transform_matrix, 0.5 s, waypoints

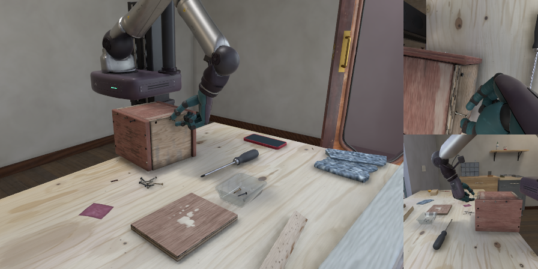R 164 408 154, 55 -69 -46, -59 7 -81, 6, tips 14 32 124, 15 62 125, 6 44 74, -10 40 66, -21 39 60. Camera 825 1052 422, -73 -60 -32, -64 77 0
matrix: -0.591 -0.587 0.554 0.164 -0.718 0.069 -0.693 0.408 0.368 -0.807 -0.462 0.154; gripper: 0.006; thumb: 0.014 0.032 0.124; index: 0.015 0.062 0.125; middle: 0.006 0.044 0.074; ring: -0.010 0.040 0.066; little: -0.021 0.039 0.060

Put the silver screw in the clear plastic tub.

matrix: -0.593 -0.580 0.559 0.165 -0.718 0.067 -0.693 0.408 0.364 -0.812 -0.456 0.154; gripper: 0.005; little: -0.021 0.039 0.059
